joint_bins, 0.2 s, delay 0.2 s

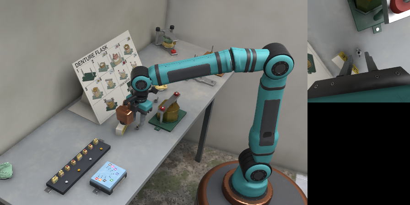R joints -50 1 105 0 73 -51, 448 454 47, 0 0 -100, -98 -18 0, 36. Camera -508 1388 1142, 55 -59 -59, -69 -72 8

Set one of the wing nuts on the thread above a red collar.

128 129 131 128 124 127 83
